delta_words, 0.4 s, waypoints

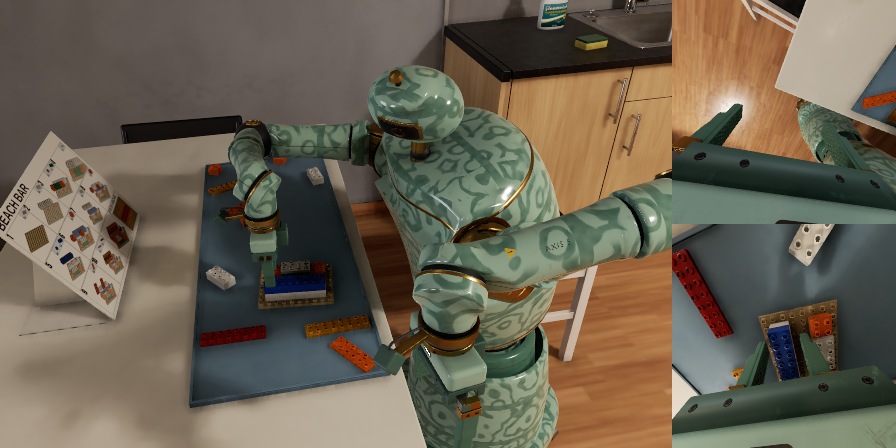R -170 719 884, 1 100 0, -6 0 100, 44. L 108 599 458, 0 100 0, -29 0 96, 110. Base. Camera 792, -3 56 83, 100 5 0

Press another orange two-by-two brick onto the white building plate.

R left 38 up 21 away 119 ccw 10 open 13 L right 0 tipaway 0 B500500500
